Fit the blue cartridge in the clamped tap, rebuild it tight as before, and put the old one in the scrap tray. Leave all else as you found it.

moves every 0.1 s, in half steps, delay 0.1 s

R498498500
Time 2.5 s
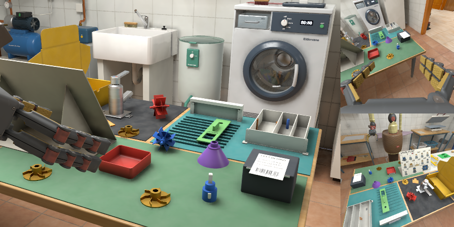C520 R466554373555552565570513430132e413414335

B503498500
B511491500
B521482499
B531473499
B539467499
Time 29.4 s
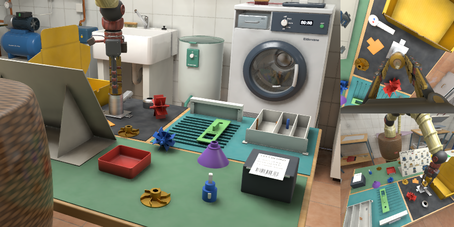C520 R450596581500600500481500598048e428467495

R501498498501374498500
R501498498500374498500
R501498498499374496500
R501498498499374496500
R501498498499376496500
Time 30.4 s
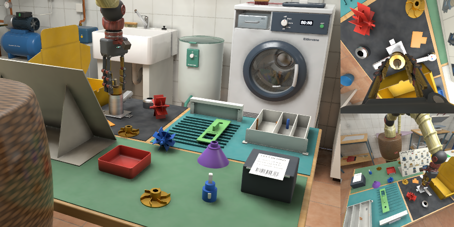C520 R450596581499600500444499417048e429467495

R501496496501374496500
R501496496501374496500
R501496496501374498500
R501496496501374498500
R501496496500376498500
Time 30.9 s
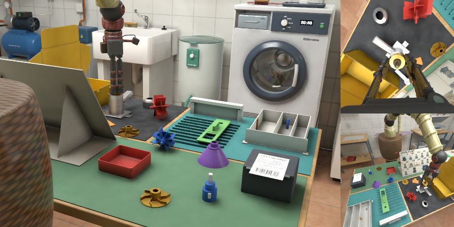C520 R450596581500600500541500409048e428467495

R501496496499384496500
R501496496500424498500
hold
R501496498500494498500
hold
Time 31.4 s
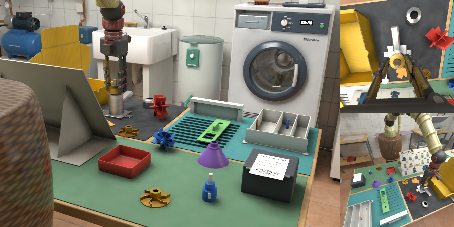C520 R450596581499600501589501455048e428467495

hold
R501496498500502498510
hold
R501496496500500498500
hold
hold
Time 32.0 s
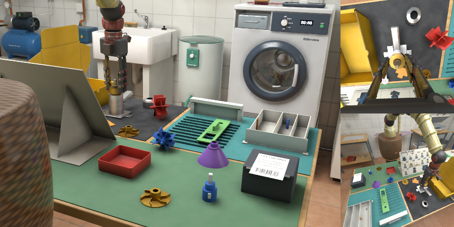C520 R450596581499600501589501454048e428467495

R500496498
R500496498500508500500
R500496498500550502500
R501496498500596502500
R501498496500620502500
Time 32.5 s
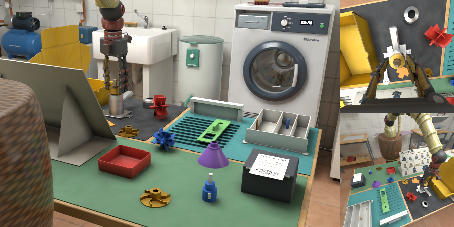C520 R450596581500600500582500443058e428467495

R501498496500624502500
R500496498500626502500
R500494498502626501500
R500496498502626501500
R501496496500626502500
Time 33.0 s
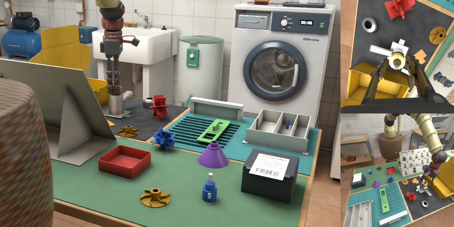C520 R450596581500600500475500403058e428467495

R501496498501626504500
R501496498500624502500
R501496498500624502500
R500496498502626501500
R501496496502626501500
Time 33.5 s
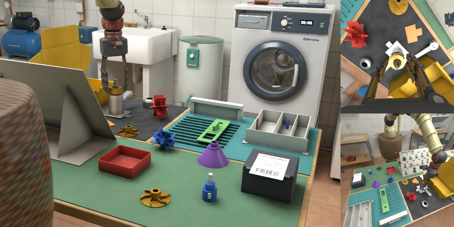C520 R450596581500600500405500470058e428467495

R501496496501626504500
R501494498501624504500
R501496498500624502500
R500496498500626502500
R499498496502626501500
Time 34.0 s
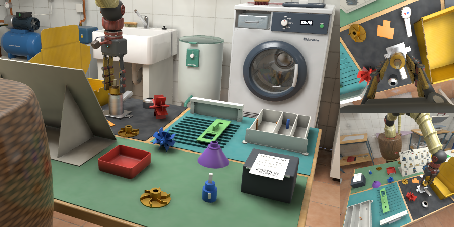C520 R450596581500600500431500573058e428467495

R499496496502626501500
R499496496501624504500
R501494498501624504500
R501498498500626502500
R501498498500626502500
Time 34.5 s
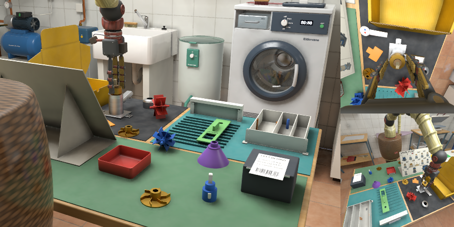C520 R450596581500600500536500593058e428467495

R499496496502626501500
R501496496502624501500
R499496496500616502460
R500496498500576502460
R500496498500530500460
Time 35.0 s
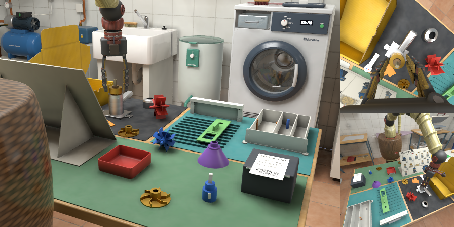C520 R450596581500600500600500510058e428467495

hold
hold
R501496498502500500460
R501496498502500500460
R501496498500500500490
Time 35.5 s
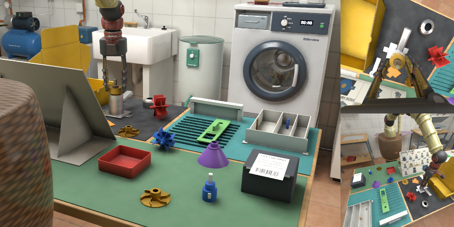C520 R450596581500600500600500496048e428467495

R501496498500492500490
R501496498500450500490
R501496498500404498500
R501496498500380498500
R501496498500376498500
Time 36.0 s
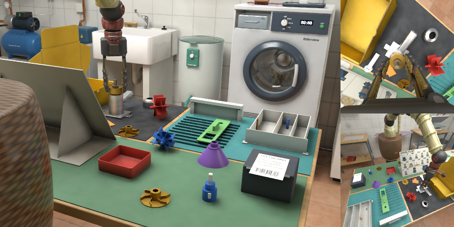C520 R450596581500600500595500530048e428467495

R501496498499374496500
R501496498501374496500
R501496496501374498500
R501496496501374498500
R501496496501374498500
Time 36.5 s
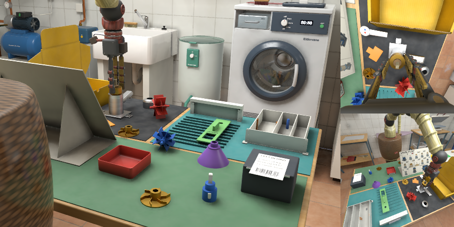C520 R450595581500600500503500600048e428467495

R501496496500374498500
R501496496500374498500
R501496496500374498500
R501496496499374496500
R501496496499376496500
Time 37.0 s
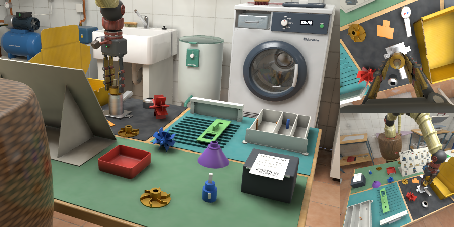C520 R450595581499600501411499546048e428467494

R501496496499376494500
R501496496499374494500
R501496496499374494500
R501496496499382494500
R501496496499424496500
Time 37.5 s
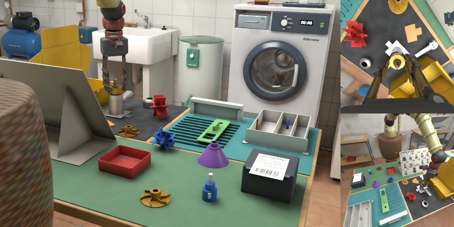C520 R450595581499600500419499441048e428467494

R501496496501468498500
R501496496501494498500
hold
hold
R501496496501502498510
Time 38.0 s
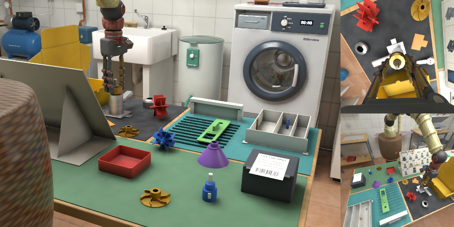C520 R450595581499600500436500423048e428467494

hold
hold
Re503514512
hold
R500496498500500500500
R500496500500508500500
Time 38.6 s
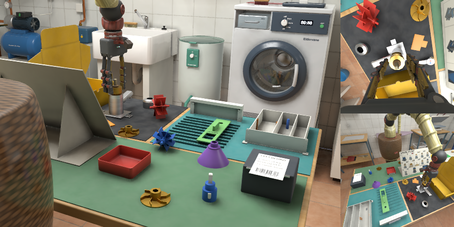C520 R450595581500600500436500424058e428467495

R500496500500550500500
R501496498502596501500
R501496498502620501500
R501496496500626502500
R500496498500626502500
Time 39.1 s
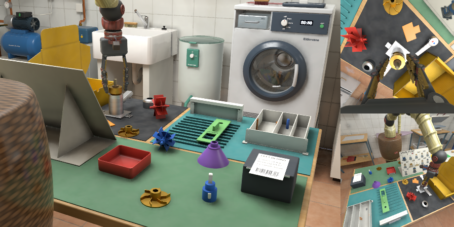C520 R450595581500600500400500492058e428467495

R500496498503626503500
R501496496503624503500
R501496496500624502500
R501496498500626502500
R500496498500626502500
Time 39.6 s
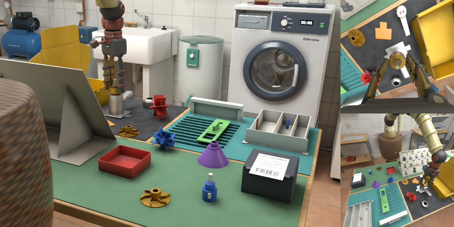C520 R450595581500600500450500586058e428467495

R501496498503626503500
R499496496503626503500
R501496496500626502500
R500496498500624502500
R500496498500624502500
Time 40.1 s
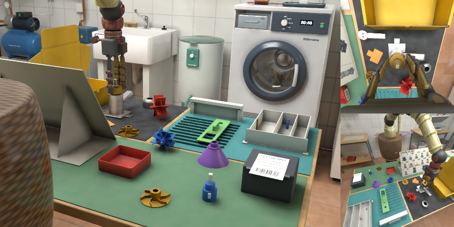C520 R450595581500600500547500588058e428467495

R499496496502626501500
R501496496502626501500
R501496496501616504460
R501496498500574502460
R501498498500530500460
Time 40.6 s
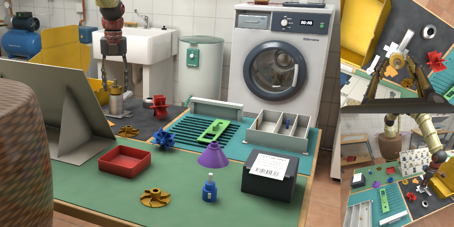C520 R450595581500600500600500499058e428467495

hold
R499496496500500500460
R501496498502500500460
R501496498502500500490
R501496498500500500490
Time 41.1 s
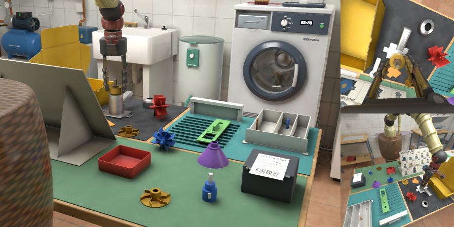C520 R450595581500600500600500496048e428467494

R501496498500490500490
R501496498500450500500
R501496498500404498500
R501496498500380498500
R501496498499376496500
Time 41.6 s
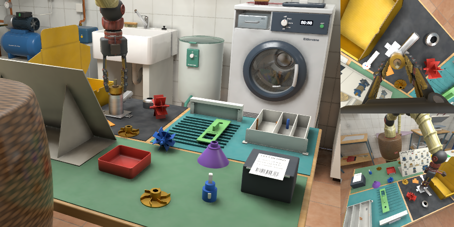C520 R450595581500600500592500540048e428467495

R501496498501374496500
R501496498501374498500
R501496498501374498500
R501496498501374498500
R501496498501374498500
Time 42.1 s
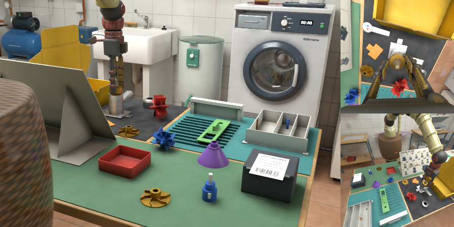C520 R450595581500600500492500600048e428468495

R501496498501374498500
R501496498501374498500
R501496498500376498500
R501496498499376496500
R501496498499374496500
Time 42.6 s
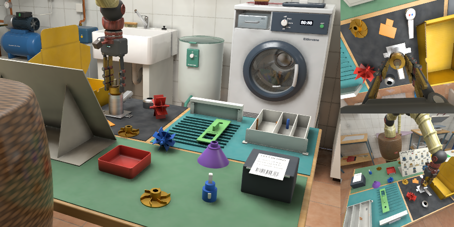C520 R450595581499600501407499536048e428467494

R501496498499374496500
R501496496499374494500
R501496496501374494500
R501496496501374494500
R501496496501374496500
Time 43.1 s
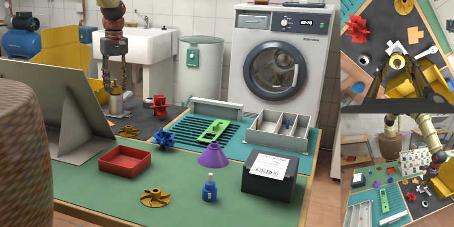C520 R450595581499600500427499432048e428467494

R501496496501374496500
R501496496501374496500
R501496496501374496500
R501496496501374496500
R501496496501374498500
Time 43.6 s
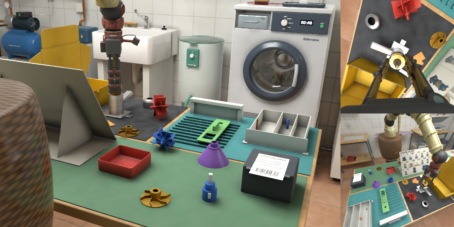C520 R450595581500600500520500402048e428467495

R501496496500374498500
R501496496500384498500
R501496496500426498500
R501496496500470498500
hold
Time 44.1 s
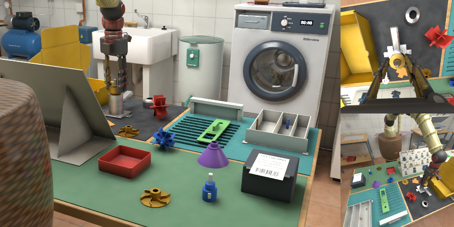C520 R450595581499600500589501454048e428467494

hold
R501496498500500498510
hold
hold
hold
hold
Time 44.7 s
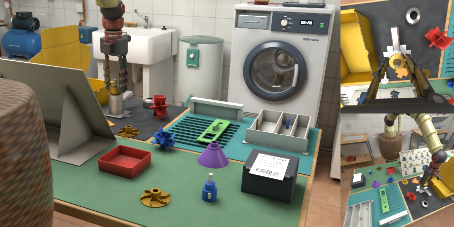C520 R450595581500600500589500454056e428467494

hold
R499496496500508500500
R501496496500550502500
R501496496500596502500
R501496498502620501500
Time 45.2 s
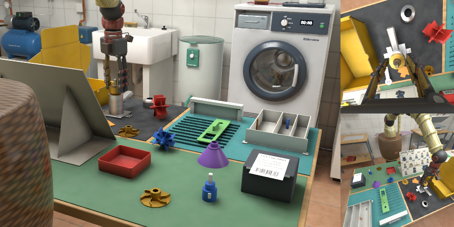C520 R450595581500600500576500435058e428467494

R500496498502624501500
R500496498500626502500
R499496496500626502500
R501496498500626502500
R501496498502624501500
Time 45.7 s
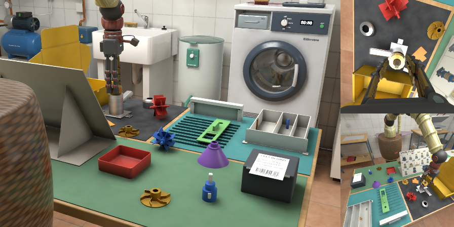C520 R450595581500600500464500407058e428467494

R501496498502624501500
R499496496501626504500
R501496496501626504500
R501498498500626502500
R501496498500626502500
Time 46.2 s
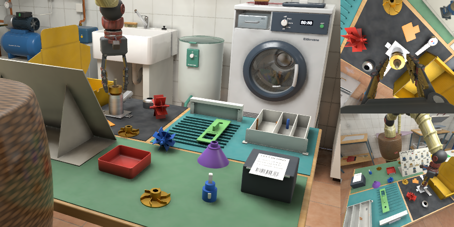C520 R450595581500600500400500492058e428467494

R500496498502624501500
R501496498502624501500
R499496496501626504500
R501496496501626504500
R501496498500626502500
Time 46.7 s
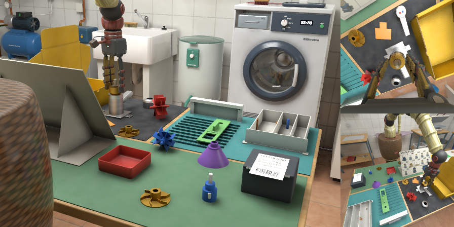C520 R450595581500600500440500580058e428467494

R501496498500624502500
R499496496502624501500
R499496496502626501500
R499496496502626501500
R501496498501626504500
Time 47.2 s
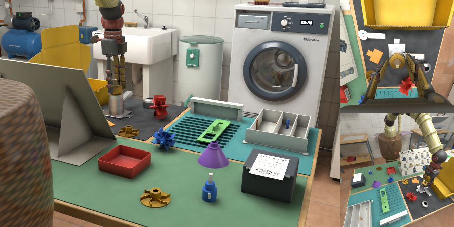C520 R450595581501600500556499583058e428467494

R501496498501624504500
R501496498500624502500
R499498496500618502460
R500496498502576501460
R500496498502530500460
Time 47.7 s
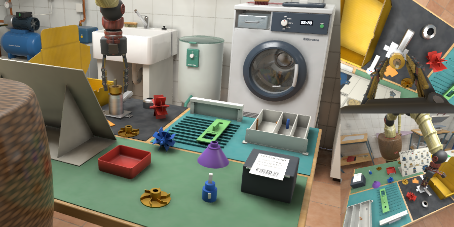C520 R450595581500600500600500498058e428467494

hold
hold
R501496496500500500460
R501496496500500500460
R501496496500500500490
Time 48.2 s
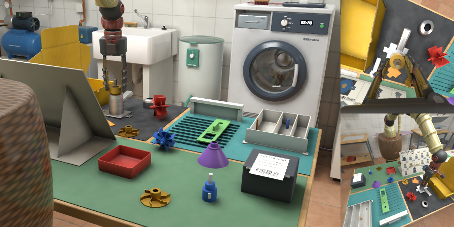C520 R449595581500600500600500496048e428467494

R501496496500492500490
R501496496500450500490
R501496496500404498500
R501496496500380498500
R501496498499374496500
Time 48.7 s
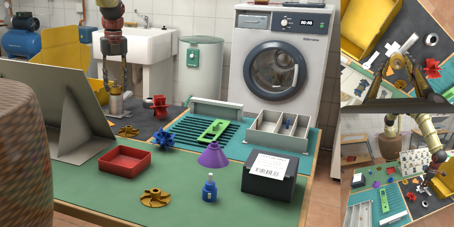C520 R450595581499600500587500550048e428467494

R501496498499374496500
R501496498501374496500
R501496498501374496500
R501496498501374496500
R501496498501374498500
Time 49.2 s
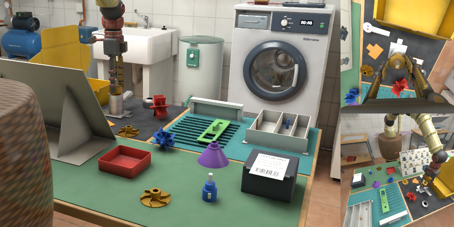C520 R449595581500600500492500600048e428467494

R501496498500374498500
R501496498500374498500
R501496498500376498500
R501496498500376498500
R501496498499374496500
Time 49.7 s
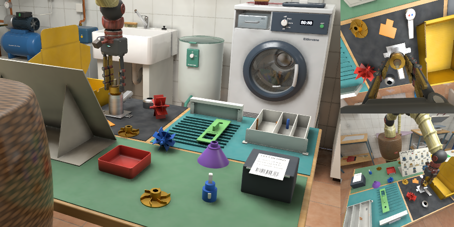C520 R450595581499600500412499547048e428467494

R501496498499374496500
R501496498499374494500
R501496498501374494500
R500498498501382496500
R499498496501424496500
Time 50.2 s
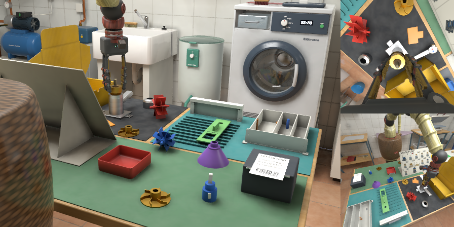C520 R450595581499600500420499440048e428468494

R501498496501470498500
hold
hold
R501498496501500498510
Re501510514
hold
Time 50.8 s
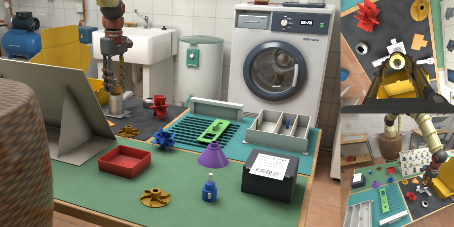C520 R450595581500600500436500424048e428467494

hold
hold
R500494498
R500492500500508500500
R500494498500550502500
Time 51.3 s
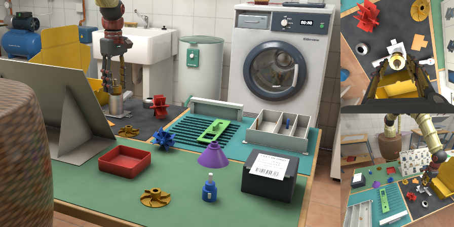C520 R450595581500600500435500424058e428467494

R501496498500596502500
R501496498502620501500
R500496498502624501500
R499496496500626502500
R501496496501626504500
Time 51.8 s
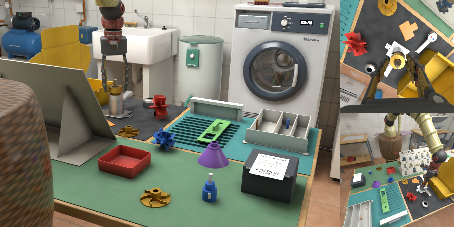C520 R450595581500600500400500503058e428467494

R501498498501626504500
R501496498502626501500
R499496496500624502500
R499496496500624502500
R501498496501626504500
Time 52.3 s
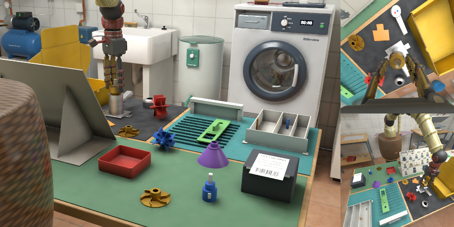C520 R450595581500600500459500591058e428467494

R501496498502626501500
R501496498502626501500
R500496498500624502500
R499498496501624504500
R500496498502626501500
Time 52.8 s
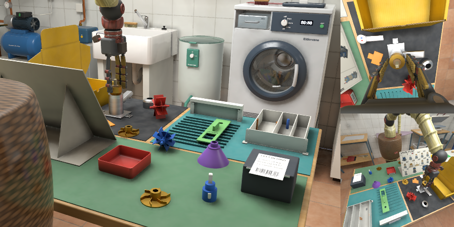C520 R450595581500600500556500583058e428467494

R501496496502626501500
R499496496500618502460
R501496496500576502460
R500496498500530500460
R501496498
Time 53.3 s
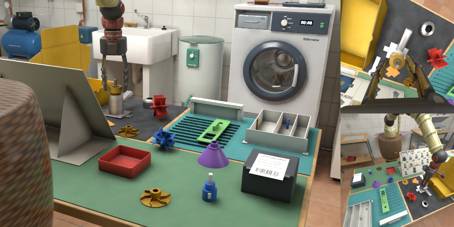C520 R450595581500600500600500498058e428467494

R500496498500498500460
R501496498502498500460
R501496498502500500490
R501496498500500500490
R501496498500492500490
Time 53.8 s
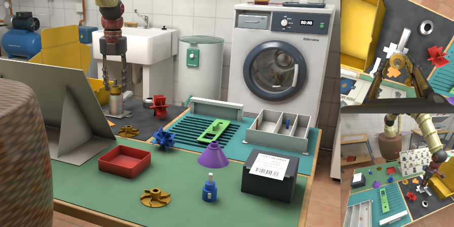C520 R450595581500600500600500496048e428467494

R501496498500450500500
R501496498500404498500
R501496498500380498500
R501496498500376498500
R501494498499374496500
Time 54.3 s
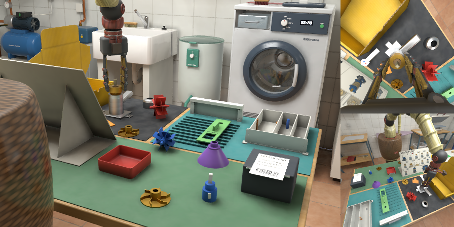C520 R450595581499600500581500559048e428467494

R501494498501374496500
R501494498501374498500
R501494498501374498500
R501494498501374498500
R501494498501374498500
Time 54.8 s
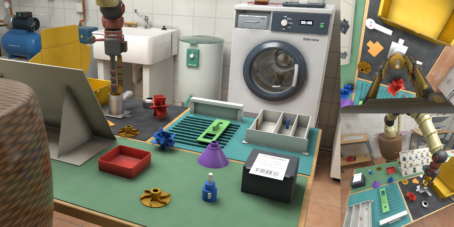C520 R450595581500600500492500600048e428467494

R501494498500374498500
R501492498500374498500
R501492498499376496500
R501492498499376496500
R501492498499374496500
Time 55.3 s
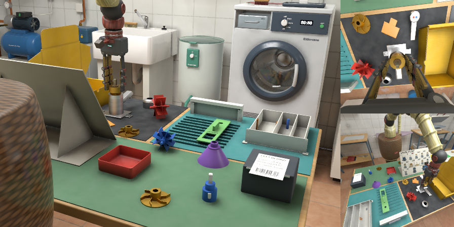C520 R450595581499600500403499526048e428467494

R501492498499374496500
R501492496501374494500
R501492496501374494500
R501492496501374496500
R501492496499374496500
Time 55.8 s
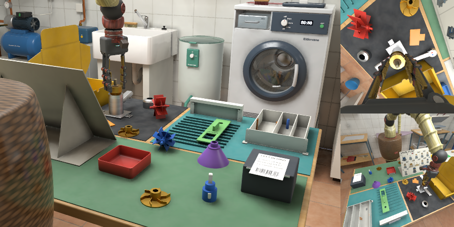C520 R450594581499600500427500432048e428466494

R501492496501374496500
R501490496501374496500
R501490496501374498500
R501490498500374498500
R501490498500376498500
